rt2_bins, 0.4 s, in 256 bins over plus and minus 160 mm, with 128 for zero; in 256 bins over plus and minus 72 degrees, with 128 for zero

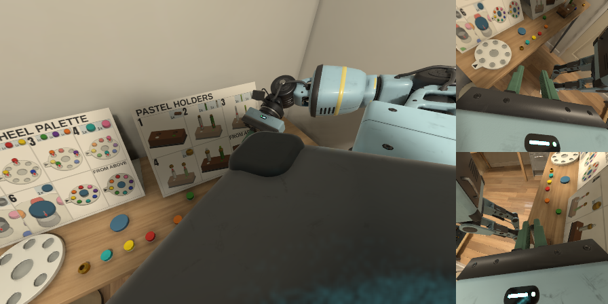R 286 -377 187, 9 84 -54, 99 -11 -1, 10. L 412 296 249, 7 -77 -63, -99 -10 2, 34. Base. Head -54 46. Camera 120 -66 548, 41 -57 -72, -81 -58 0

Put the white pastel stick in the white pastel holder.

0 127 129 124 133 127 128 254 128 128 128 128 128 128 177 128 128 128 128 128
